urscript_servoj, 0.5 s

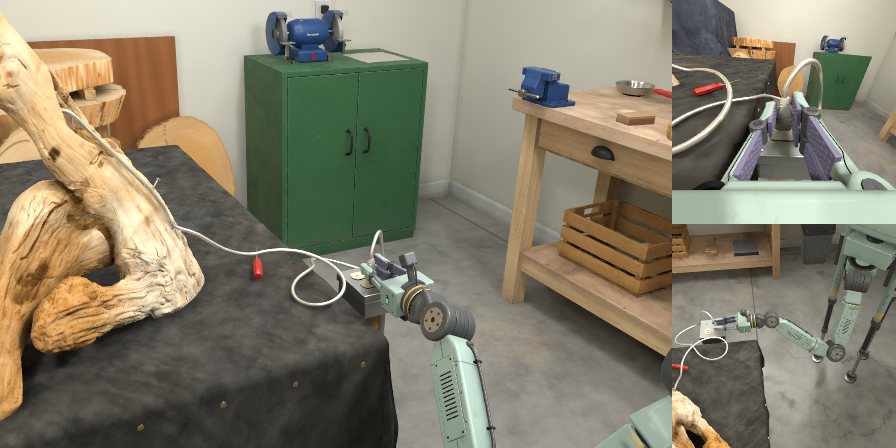R joints -23 35 70 117 -6 -41 149, 751 -404 842, 70 -72 -4, -71 -70 7, 18. Torso joints 547. Camera 481 791 1447, 26 -88 -39, -96 -29 3
servoj([-0.4040, 0.6032, 1.2146, 2.0394, -0.1048, -0.7072, 2.5929])
rq_move(216)
set_torso([0.547])

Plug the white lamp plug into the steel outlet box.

servoj([-0.4191, 0.5908, 1.2402, 2.0155, -0.1114, -0.7012, 2.6006])
rq_move(255)
